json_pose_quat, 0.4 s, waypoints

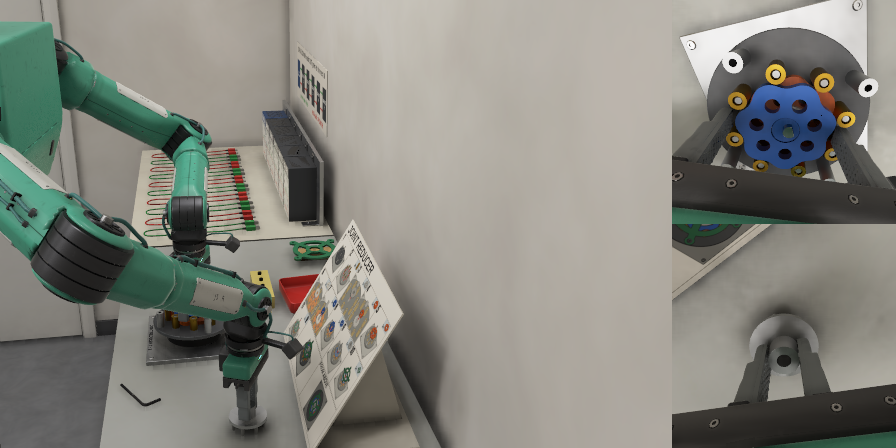R 532 -267 41, -1 0 -100, -27 -96 0, 26. L 402 59 80, -1 0 -100, -25 -97 0, 97. Base. Camera 609 -1414 843, 6 93 -37, 100 -6 1
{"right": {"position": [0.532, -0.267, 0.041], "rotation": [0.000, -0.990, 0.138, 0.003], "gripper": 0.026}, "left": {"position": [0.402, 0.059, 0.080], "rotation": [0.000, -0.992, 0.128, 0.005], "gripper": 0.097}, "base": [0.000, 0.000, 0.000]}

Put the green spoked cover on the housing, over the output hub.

{"right": {"position": [0.521, -0.239, 0.096], "rotation": [0.000, -0.993, 0.115, 0.004], "gripper": 0.000}, "left": {"position": [0.420, 0.085, 0.105], "rotation": [0.001, -0.989, 0.145, 0.006]}}
